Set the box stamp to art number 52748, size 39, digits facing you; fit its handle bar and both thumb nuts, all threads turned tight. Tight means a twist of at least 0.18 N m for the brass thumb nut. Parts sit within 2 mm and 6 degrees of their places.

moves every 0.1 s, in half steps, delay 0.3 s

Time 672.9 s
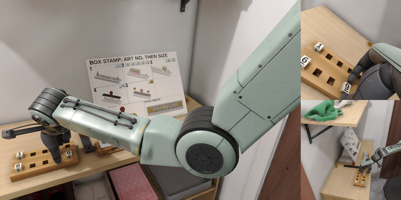C527 R430615384499600502460498592013t519533648i520578650m508553590r487548579e528555327

Rt500504500i500494500
Rt500500499i500498499
Rt500505499i501494498m500500499r500500499
Rt501510497i502490496m500499496r500500497
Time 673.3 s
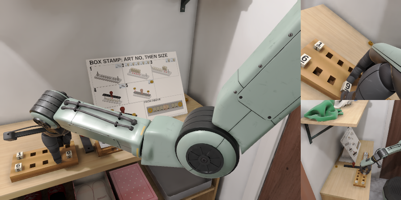C527 R430615384499600502460498592009t520535649i521574651m508553590r487548579e528555327

Rt501513497i502487496r500500496
R500498500m500500496
R498492499m500500496r500500497
R498482499m500500496r500500497
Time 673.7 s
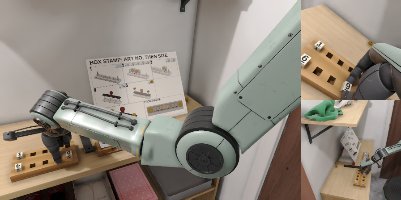C527 R430615384499600502460498592007t520536648i521572650m508552586r487548576e528555327

R500472500m500500496r500500497
R505466503m500500496r500501497
R531458519m500500496r500501497
R561454535
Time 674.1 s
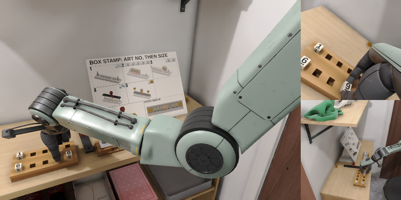C527 R430611383499600502460498592007t519536648i521572650m508552582r487548573e528555327

R589460550m500501497r499501497
R609466559
R616474564
R617482566m500501499r500502499
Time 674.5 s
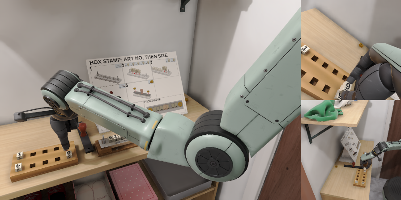C527 R445601392499600502460498592007t519536648i521572650m508553577r487550569e536559327

R617490566
R618496565
R618506565
R611518563
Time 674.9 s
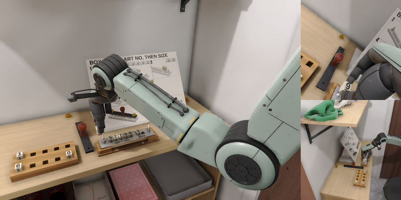C527 R467598405499600502460498592008t519536648i521572650m508554576r486552567e550563327

R596536554
R574548540
R542546523
R515534509
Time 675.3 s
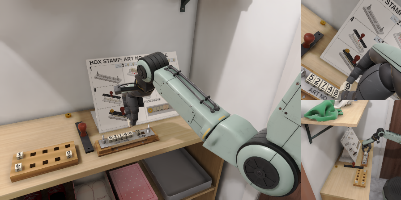C527 R491602418499600501460498592008t519536648i521572650m509554576r486552567e560564325

R504520500
hold
hold
hold
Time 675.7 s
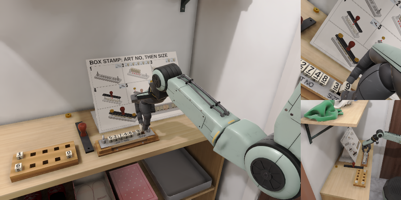C527 R497609421499600501460498592008t519536648i521572650m509554576r486552567e562565324

R499502502500502500500
R501506503500504500500
R502508501
R500508500500502500500
R500510500
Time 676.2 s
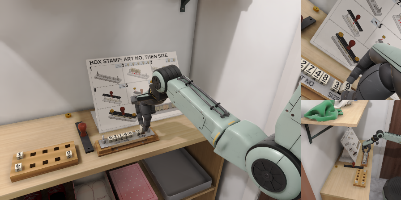C527 R497610421499600502461498592008t519536648i521572650m509554576r486552567e562565324

R500510500
hold
hold
hold
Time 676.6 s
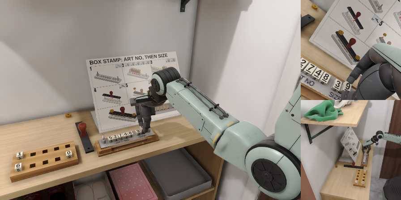C527 R497612421499600502462498593008t519536648i521572650m509554576r486552567e562565324

R500506500t501506499i501495499
R500512500t499500500i500499500
R500512500t500499500i500501500
R500506500
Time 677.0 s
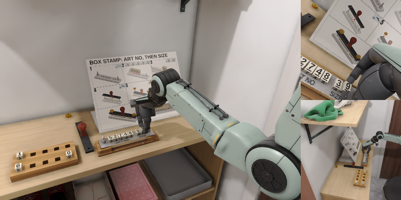C527 R497613421499600502462498593008t519536648i521572650m509554576r486552567e562565324

Rt501499500i500501500
hold
R500498500t500495500i499505500m500500501r500500501
R500494500t500490500i498512499m500501504r500498505
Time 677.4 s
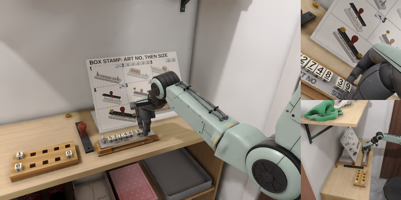C527 R497614421499600502462498593011t519535648i521574650m508554576r486552567e562565324

R500482500t500488500i498513499m500498508r500499506
R500472500t500493500i499509500m500496507r500499506
R500462500t501498500m499498508r500499506
R500458500t500501500m499500506r500498505
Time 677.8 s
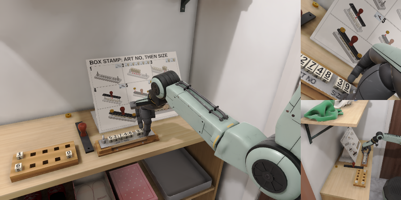C527 R497613421499600502462498593024t519526649i520584650m509554580r486550572e562565324

R499464502r500498505
R500476500
R500488500
hold
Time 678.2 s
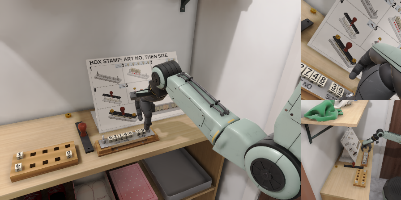C527 R497604421499600502462498593027t519524649i519588650m508552588r486549578e561565325

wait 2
Rt500499501i500501501m500500502
Rt500491502i501511502m500499512
Rt500478502i505523502m499515539
Rt500470500i509531499m499549556
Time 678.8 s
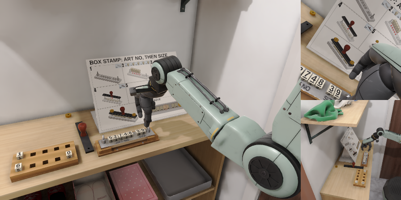C527 R497603421499600502462498593027t519524649i520588650m508552589r486548580e561565325

Rt501475498i507522498m499564547
Rt500482497i507514497m502558522
Rm502532503
Rm501514499
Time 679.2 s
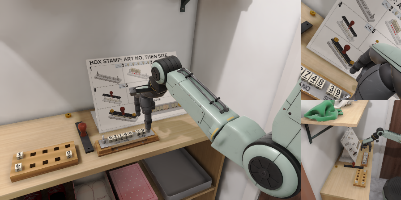C527 R497603421499600502462498593079t519499650i526617652m506578640r486548580e561565325

hold
hold
Rm500501500
hold
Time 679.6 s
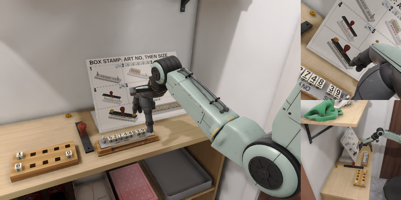C527 R497603421499600502462498593115t519487647i531625649m508625650r486548580e561565325

R494494499t500509502i500497501m500497500
R480484495t500512502i500493501m500493500
R453478488t500514501i500490501m500490500
R417480478498498499500t500512500i500490500m500489500
R391486471498496499500t500510499i500491499m500489500
R380492469498496499500t500509500i500491499m500489500
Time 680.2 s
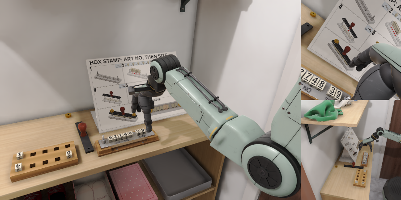C527 R492600420499600502462498593101t519498649i531617651m508619650r486548580e559564327

R379500468498496499500t500510500i500490500m500489500
R379504468499494502500t500511500i500490500m500489500
R387510471t500511500i500489500m500489500
R403518474499498502500t500510500i500489500m500489500
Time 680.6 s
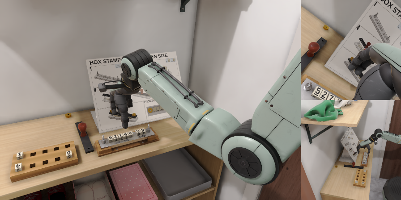C527 R470598414501600501460500592079t519509649i531607650m508607650r486548580e546561332

R432522482t500501500i500494500m500494500
R461522490t500501500i500498500m500498500r500500499
R486518496t500498500i500499500m501499500r501500500
R497508498t500503500i500496500m501496500r501500500
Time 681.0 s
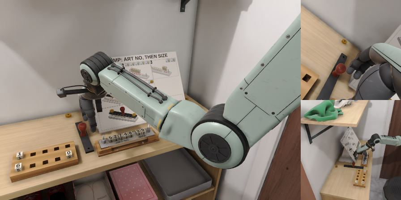C527 R447601408501600500458501591053t519522649i531594650m508593650r486548580e534556335

Rt500502500i500498500m500498500r500501500
Rt500507499i500496499m500496499r499500498
Rt500502500i500498500m500499500r499500500
R499492509500498500500t500502500m500498500
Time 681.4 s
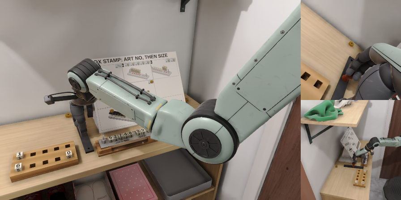C527 R444604407500600500458500591049t519522649i531590650m508589650r487548580e533556335

R496480521500492500500t500506499i500496500m500496499r500500498
R489480540500484500500t500499500i500500501m499500500r500500501
R483494567500476500500i500501500m500501500
R482506568500478500500i500502500
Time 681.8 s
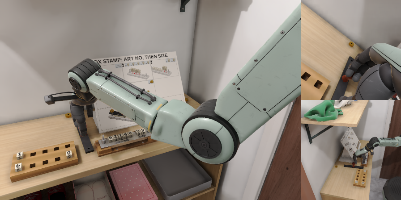C527 R443603408500600500457500590044t519525649i531588650m508588650r486548579e532555337

R489516545500488500500
R496516518502494501500
hold
R501500498
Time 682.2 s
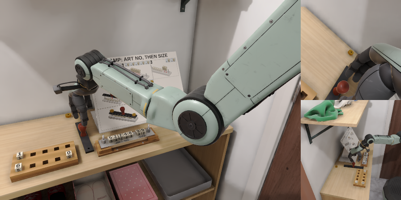C527 R440603422501600499443501582045t519524648i531588650m508588649r486548580e528550346

hold
hold
hold
R500516500t500502500i500498500m500499500
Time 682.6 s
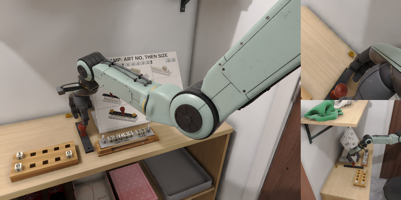C527 R440604422500600500442500582045t519524648i531588650m508588649r486548580e528550346

R500530500t500505500i500495500m500496500
R500534500
R499530502t500504500i500495500m500496500
R500522500t500504500i500495500m500496500
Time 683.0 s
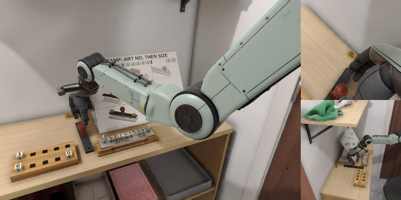C527 R440607422500600500442500582044t519525648i531587650m508587649r486548580e528550346

R501510498i500495500m500496500
Rt500503500i500495500m500496500
R500500500t500504500i500495500m500496500
Rt500504500i500495500m500496500
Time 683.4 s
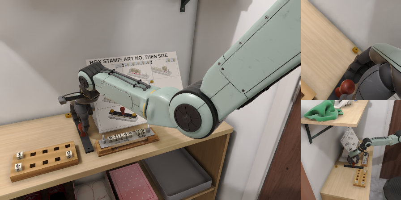C527 R439612422500600500442500582031t520531649i531580650m508581649r486548580e528550346

Rt500499500i500500499m500496500
Ri500501500m500496501
Rm500496501
Rt501507498i499496499m500499499r500500499
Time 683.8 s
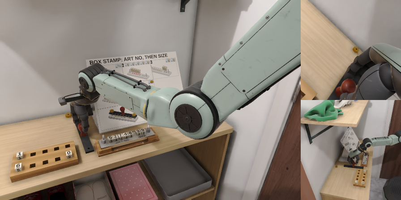C527 R439612422500600500442500582026t519531649i531577650m508577650r486548580e527550346

Rt501515497i499492498m500496497r500500497
R500494500t501514497r500500496
R500486500t501515497i499493498m500495497
R500472500t501516496i499491497m499493497r500500496
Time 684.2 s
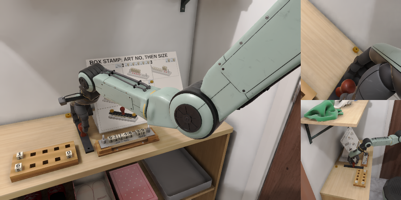C527 R439612422500600500442500582025t520532648i531577650m508575650r486548579e528550346

R503460499500498500500t502517495i498490497
R507440500500484500500t502518495m499492497r500500497
R515426498500468500500t503521494i498489497m500492497r500501497
R525428497498456499500t503523493i498487496m500491496r500501497
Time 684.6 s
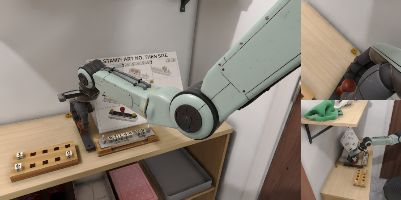C527 R440606422500600500441500580023t519534648i531576650m508575649r486548574e528550346

R534442495498448499500t503524493m500490496r500501497
R541454494497442501500r500501497
R547464491497438501500
R555474491500438500500
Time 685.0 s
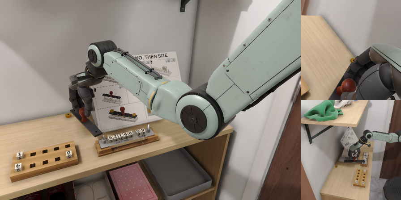C527 R445593421500600501420500560023t519534648i531576650m508575649r486549571e533551348

R557482490498436499500r500502499
R560490490498434499500
R562498491498434499500
R565506490498436499500
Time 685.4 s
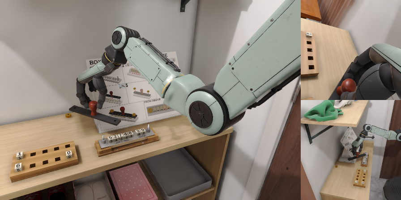C527 R456587419500600501401500517023t519534648i531576650m508575649r486551568e538551353

R567510489496436500500
R571518487497442498500
R573528488498450499500
R560532490498468499500
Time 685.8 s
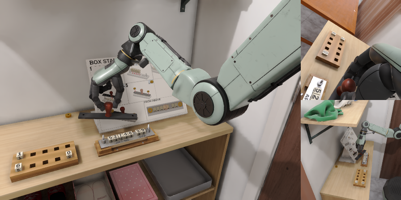C527 R470588417499600501405500468023t519534648i531576650m508575649r486552568e541549359

R535528493498486499500
R514520497
hold
hold
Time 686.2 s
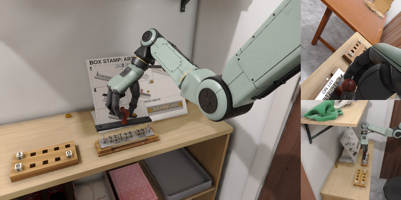C527 R482594415499600500416499445023t519534648i531576650m508575649r486552568e545550360

hold
R503502499
R501512498503502502500
R498522496504502505500
R498520496502500504500m500491497
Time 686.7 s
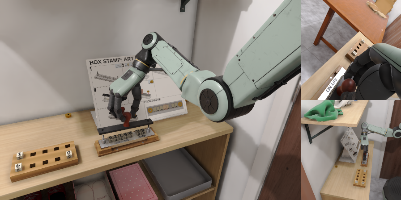C527 R483595414500600500416500445023t519534648i531576650m508575649r486552568e545550360

R498514499
R500518500
R500518500
R500508500t503522493i498485496m499492497
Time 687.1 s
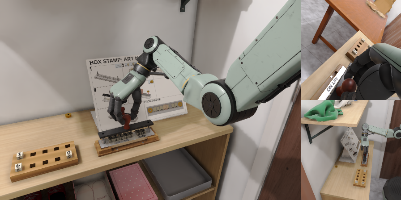C527 R482598414497600502416499446022t519534648i531576650m508575649r486552568e546551358

hold
Ri498484495
hold
hold
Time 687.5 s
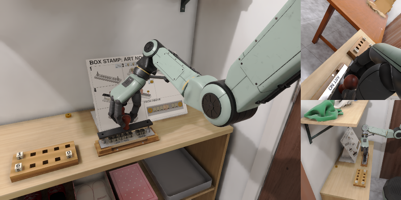C527 R482601414497600502416499446014t520540647i531575650m508570648r486552568e546551358

Rm500496499
R500496500
R500490500
R500486500
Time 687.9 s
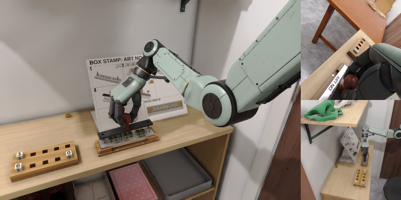C527 R482601414497600502416499446014t520540647i531575650m507570648r486552568e546551358

R500484500
R500488500
hold
R500498500
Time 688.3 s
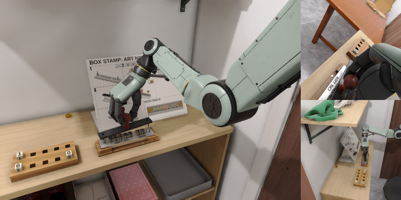C527 R482599414497600502416499446014t519540647i531575650m507570648r486552568e546551358

hold
R500498500
R501500503497504501500
R500504504492510498500
R500508504489514495500
